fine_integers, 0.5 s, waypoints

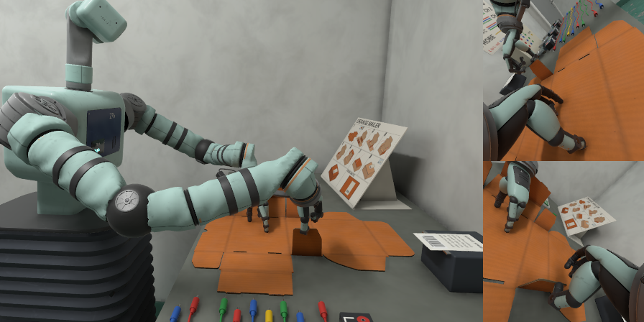R 642 -153 70, 9 15 -98, 49 85 17, 19, tips 14 19 89, 14 63 91, 5 37 63. L 517 -1 13, 1 0 -100, -57 82 0, 48, tips 12 2 104, 12 -82 104, 5 -36 62. Base. Camera 540 -849 368, -8 98 -20, 100 8 0
64175,-15263,6986,8000,29778,2580,1869,1384,1858,8860,1353,6303,9111,521,3669,6254,51706,-135,1308,-9411,29908,18,4826,1248,182,10356,1242,-8170,10448,543,-3639,6187,0,0,0

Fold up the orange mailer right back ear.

64337,-8784,3627,8046,29788,2641,2232,1632,1479,9052,1304,6313,9110,522,3671,6266,51832,-67,230,-9410,29946,6,3332,1221,-228,10356,1416,-7892,10438,543,-3720,6169,-5,1,-1
